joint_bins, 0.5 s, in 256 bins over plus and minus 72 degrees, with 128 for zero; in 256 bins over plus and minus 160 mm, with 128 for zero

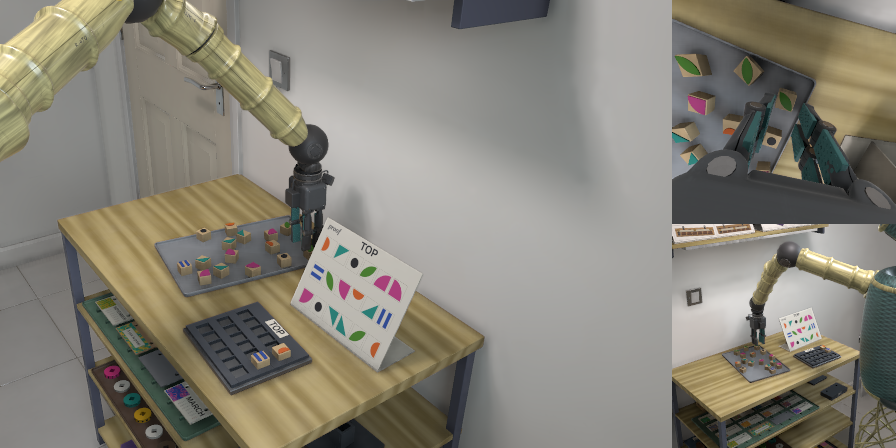R joints 111 -7 -31 83 -131 43 -11, 827 -410 64, 1 0 -100, -57 -82 0, 34. Torso joints 702. Base. Camera -412 -933 825, 83 30 -47, 36 -93 4

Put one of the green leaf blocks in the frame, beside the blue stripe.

126 128 129 127 129 127 127 77 128 128 128 128
